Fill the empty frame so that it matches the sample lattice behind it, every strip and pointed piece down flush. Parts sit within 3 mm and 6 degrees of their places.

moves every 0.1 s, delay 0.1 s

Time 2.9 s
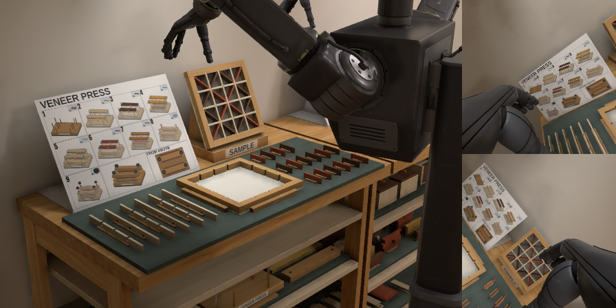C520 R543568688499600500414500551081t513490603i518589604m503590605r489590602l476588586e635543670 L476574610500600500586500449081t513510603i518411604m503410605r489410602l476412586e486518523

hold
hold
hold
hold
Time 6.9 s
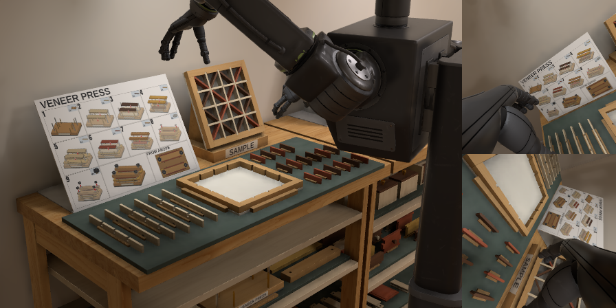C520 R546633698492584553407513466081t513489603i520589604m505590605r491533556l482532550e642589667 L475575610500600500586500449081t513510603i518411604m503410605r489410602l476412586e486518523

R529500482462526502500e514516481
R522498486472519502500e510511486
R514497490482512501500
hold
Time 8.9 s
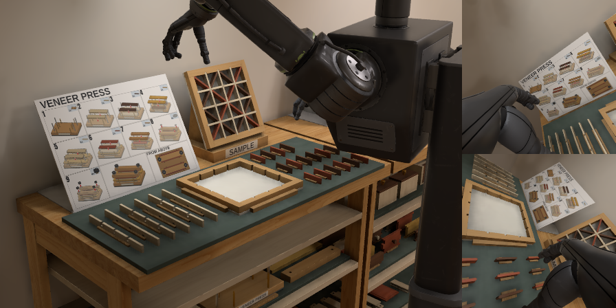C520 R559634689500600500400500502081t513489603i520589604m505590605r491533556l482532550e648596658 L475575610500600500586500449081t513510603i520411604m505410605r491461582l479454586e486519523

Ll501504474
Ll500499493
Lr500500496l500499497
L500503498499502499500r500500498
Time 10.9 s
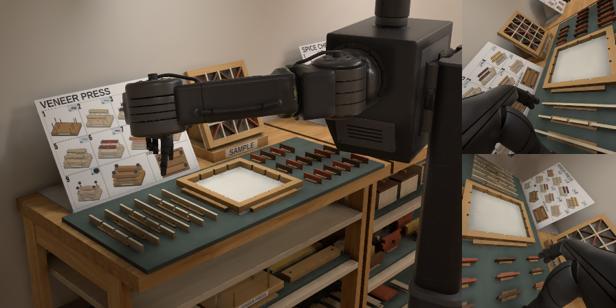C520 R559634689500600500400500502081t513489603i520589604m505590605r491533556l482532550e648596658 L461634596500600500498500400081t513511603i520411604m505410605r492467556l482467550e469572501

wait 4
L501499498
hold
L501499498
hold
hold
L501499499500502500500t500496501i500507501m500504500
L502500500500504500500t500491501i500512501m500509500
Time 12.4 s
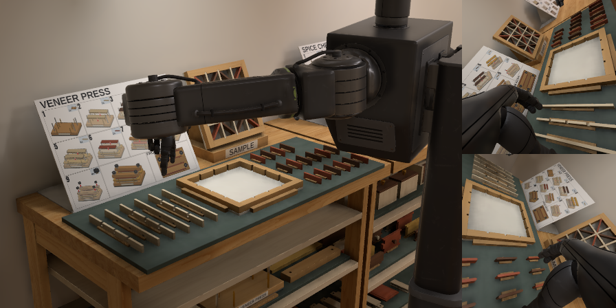C520 R559634689500600500400500502081t513489603i520589604m505590605r491533556l482532550e648596658 L462634596500600499491499400063t513499605i520426606m505422605r492467556l482467550e469573502

L505509504501514500500t500486500i500512500m500512500
L505511504500514500500t500488500i500512500m500512500
L506514504500514500500t500490500i500512500m500512500
L505516504500513500500t500490500i500506500m500511500
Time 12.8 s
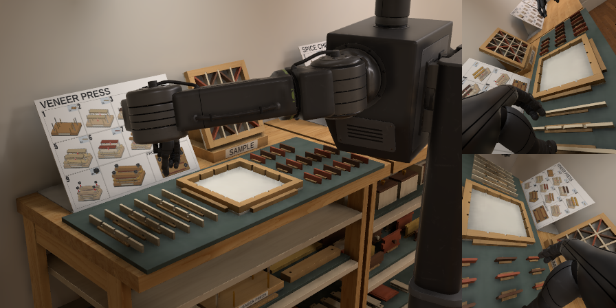C520 R559634689500600500400500502081t513489603i520589604m505590605r491533556l482532550e648596658 L464637598500600500474500403033t513484605i520440606m505437605r492467556l482467550e469577505

L505519504500513500500t500492500i500505500m500505500
L505520504500514500500t500496500m500504500
L506522504501514500500t500501500m500501500
L506524504501514500500t500496499i500503499m500505499r500499499
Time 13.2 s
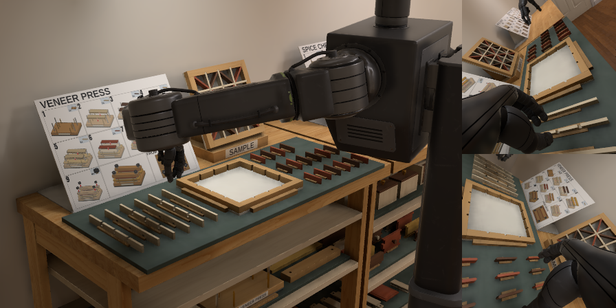C520 R559634689500600500400500502081t513489603i520589604m505590605r491533556l482532550e648596658 L465643600500600500459500409015t513475605i520448606m505446605r492467556l482467550e469581510

L505524504501514501500t500498500i500500499m500501500r500499500e503514517
L505523504500514501500
L505522504500514501500i500499500
L505521504500513500500
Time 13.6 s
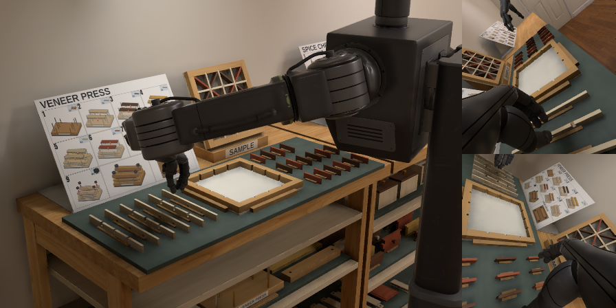C520 R559634689500600500400500502081t513489603i520589604m505590605r491533556l482532550e648596658 L467652602500600500444500417011t513473604i520449605m505449605r492466555l482467550e470587516

L505519504500513500500
L505515503500512500500
L504511502500509500500
L503507501500506500500
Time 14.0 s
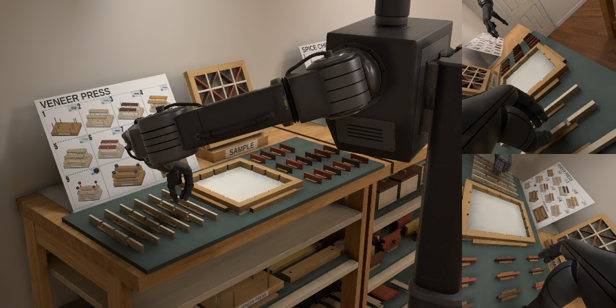C520 R559634690500600500400500502081t513489603i520589604m505590605r491533556l482532550e648596658 L469659604500600500431500427012t513473605i520449605m505448605r492466556l482467550e472592522

hold
hold
L500500499
hold
hold
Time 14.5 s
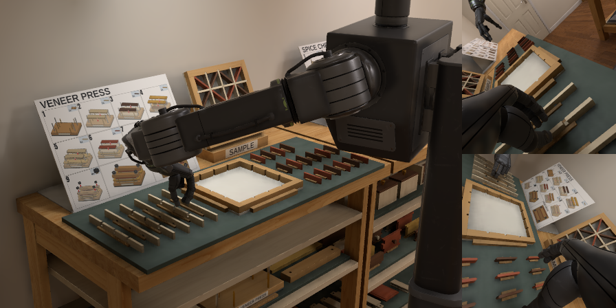C520 R559634689500600500400500502081t513489603i520589604m505590605r491533556l482532550e648596658 L469661604501600500428500431012t513473605i520449605m505448605r492466556l482467550e473593524

hold
L500507499501500501500
L500514499
L501517499
L501514499
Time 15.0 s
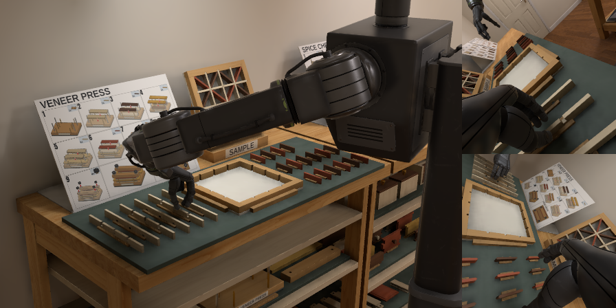C520 R559634689500600500400500502081t513489603i520589604m505590605r491533556l482532550e648596658 L469664605500600500428500431012t513473605i520449605m505448605r492466556l482467550e473594525

L501508498
hold
hold
hold
Lt500496500i499502500m499502500
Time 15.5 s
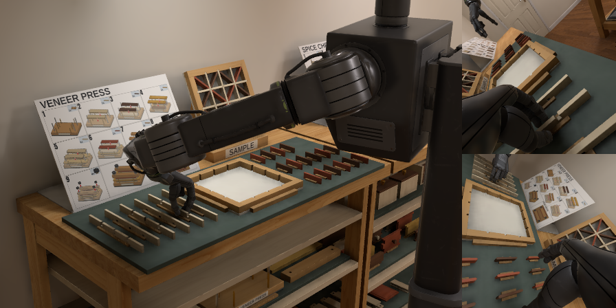C520 R559634689500600500400500502081t513489603i520589604m505590605r491533556l482532550e648596658 L469667604500600501428500431012t513473605i520449605m505448605r492466556l482467550e474596525

Lm499504499
Lt500496500i499502500
Lt500495499i499502500m499504498
Li499502500m499504499
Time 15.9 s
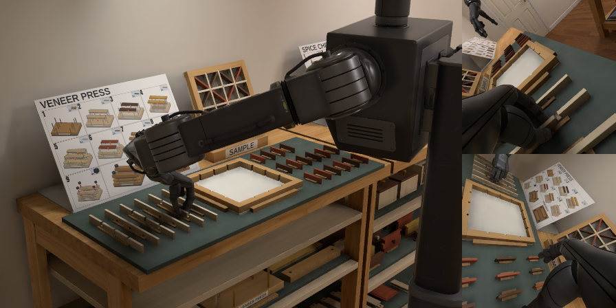C520 R559634689500600500400500502081t513489603i520589604m505590605r491533556l482532550e648596658 L469667604500600501428500431006t513469605i519451605m504452605r492466556l482467550e474596525

Lt500495499i499503500m499504499
Lt501493498i500503499
Li500504499m500504498
Lt501492498i500505499
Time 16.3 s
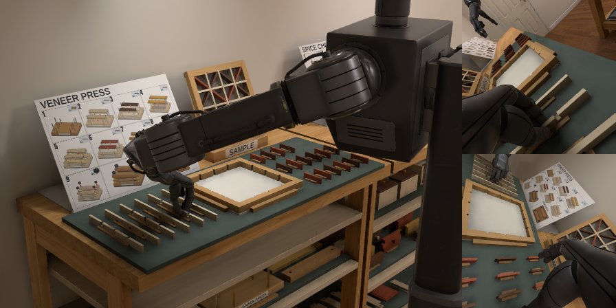C520 R559634689500600500400500502081t513489603i520589604m505590605r491533556l482532550e648596658 L469667604500600501428500431003t513468605i518452605m503453605r492466556l482467550e474596525

Lt500492498i499504499
Lm500504498
hold
hold
L500495499
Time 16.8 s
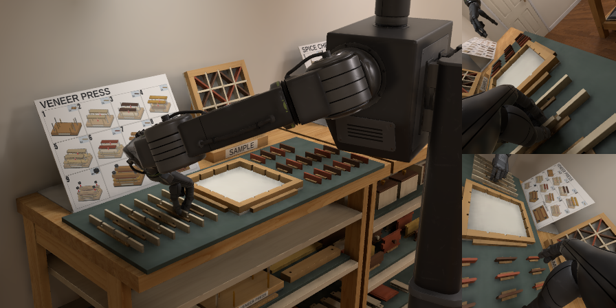C520 R559634689500600500400500502081t513489603i520589604m505590605r491533556l482532550e648596658 L469667604500600501428500431002t512468605i517453605m503453604r492466556l482467550e474596525

L500490499
L501483500e495489499
L502479502500499500500
L505477506500496500500
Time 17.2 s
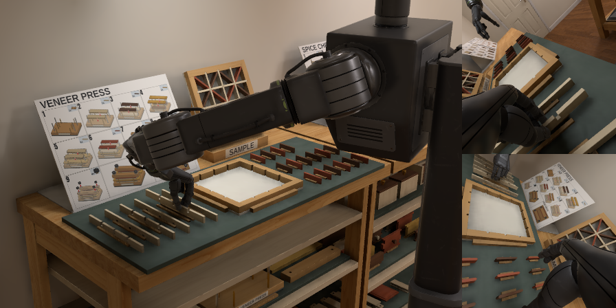C520 R559634689500600500400500502081t513489603i520589604m505590605r491533556l482532550e648596658 L469663605499600501428500431002t512468605i517453605m503453604r492466556l482467550e473595525

L508477512500492500500
L512478519500487500500
L515481525500482500500
L517487528500479500500
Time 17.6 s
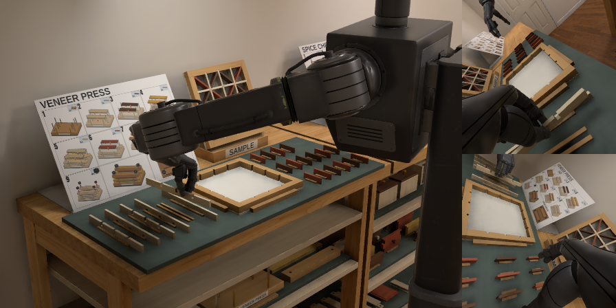C520 R559634689500600500400500502081t513489603i520589604m505590605r491533556l482532550e648596658 L472656610499600500436499423002t512468605i517453605m503453604r492466556l482467550e472590525

L518493529500478499500e499488516
L518497529500477499500
L518498529500477500500
L518498529500478500500
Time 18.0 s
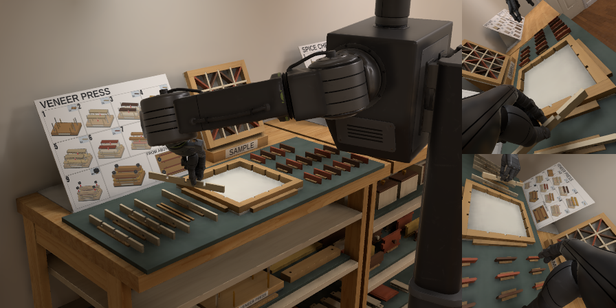C520 R559634689500600500400500502081t513489603i520589604m505590605r491533556l482532550e648596658 L477653619500600499455499411002t512468605i517453605m503453604r492466556l482467550e471586530

L518498529500478500500
L518499529500478500500
L518499529501477500500
L517499529501477500500
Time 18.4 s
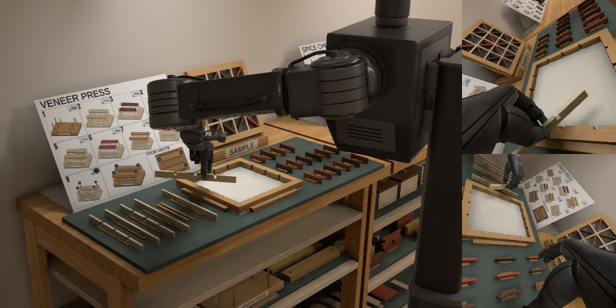C520 R559634689500600500400500502081t513489603i520589604m505590605r491533556l482532550e648596658 L484653631500600498483498401002t512468605i517453605m503453604r492466556l482467550e472582539

L517499529501477500500e513500531
L517499529500477500500e515503531
L518499529500477500500
L518499529500477500500
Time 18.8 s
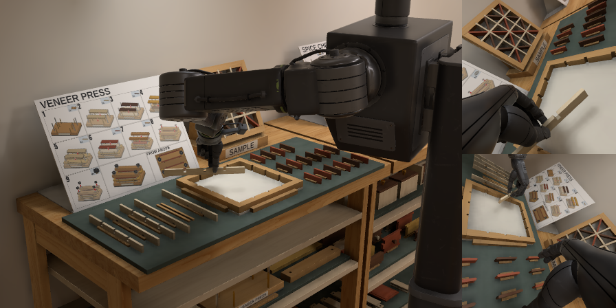C520 R559634689500600500400500502081t513489603i520589604m505590605r491533556l482532550e648596658 L489653641501600498510498401002t512468605i517453605m503453604r492466556l482467550e476581549

L518498529500477500500
L517498529500477501500
L517499529500477501500e529518530
L516502527500477501500e533524529
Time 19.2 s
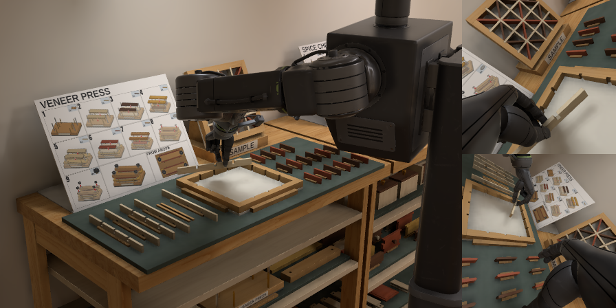C520 R559634690500600500400500502081t513489603i520589604m505590605r491533556l482532550e648596658 L495653652502600498536497407002t512468605i517453605m503453604r492466556l482467550e483584560

L515505524500477500500e535526527
L512507518500479500500e534524523
L508508512500482500500e530521518
L505508506500487500500e523518511
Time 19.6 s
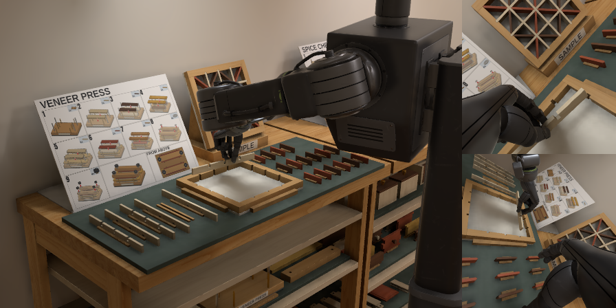C520 R559634690500600500400500502081t513489603i520589604m505590605r491533556l482532550e648596658 L500655661502600498559497419002t512468605i517453605m503453604r492466556l482467550e494592569

L502509501500492501500e516514506
Le509509503
hold
hold
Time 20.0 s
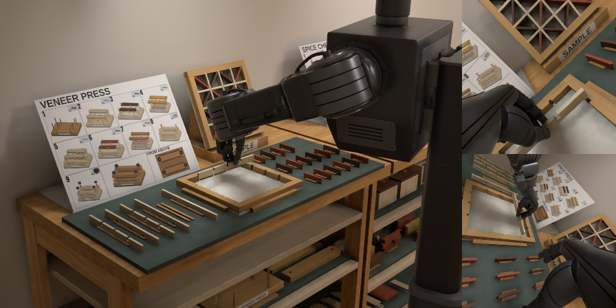C520 R559634689500600500400500502081t513489603i520589604m505590605r491533556l482532550e648596658 L501657662502600498566497425002t512468605i517453605m503453604r492466556l482467550e500597571

hold
L500503498501501499500
L500506498502502498500
L500508498
L500507498501502499500
